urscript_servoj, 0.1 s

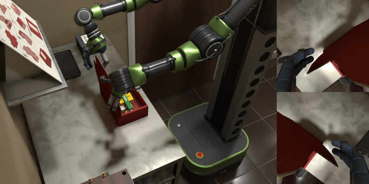R joints -1 39 49 41 -103 47, 694 -114 1045, 22 19 -96, 67 -75 0, 43, tips 0 -31 145, 12 30 146, -12 30 146. L joints -1 39 49 40 -103 46, 695 119 1044, 21 -20 -96, -67 -74 0, 43, tips 0 31 146, 12 -29 146, -12 -30 147. Torso joints 836. Base. Camera 959 918 2013, -29 -61 -74, -90 43 0
servoj([-0.0177, 0.6798, 0.8612, 0.7071, -1.7980, 0.8239]) # right
rq_move(167) # right
set_thumb([0.000, -0.031, 0.145]) # right
set_index([0.012, 0.030, 0.146]) # right
set_middle([-0.012, 0.030, 0.146]) # right
servoj([-0.0099, 0.6871, 0.8465, 0.7023, -1.8038, 0.8065]) # left
rq_move(168) # left
set_thumb([0.000, 0.031, 0.146]) # left
set_index([0.012, -0.029, 0.146]) # left
set_middle([-0.012, -0.030, 0.147]) # left
set_torso([0.836])
set_base([0.000, 0.000, 0.0000])

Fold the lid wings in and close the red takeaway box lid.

servoj([-0.0223, 0.6106, 0.9818, 0.7409, -1.7194, 0.9966]) # right
set_index([0.012, 0.030, 0.147]) # right
set_middle([-0.012, 0.030, 0.147]) # right
servoj([-0.0131, 0.6032, 0.9926, 0.7406, -1.7289, 0.9924]) # left
rq_move(167) # left
set_thumb([0.000, 0.030, 0.145]) # left
set_index([0.012, -0.030, 0.146]) # left
set_middle([-0.012, -0.030, 0.146]) # left
set_base([0.000, 0.000, 0.0001])
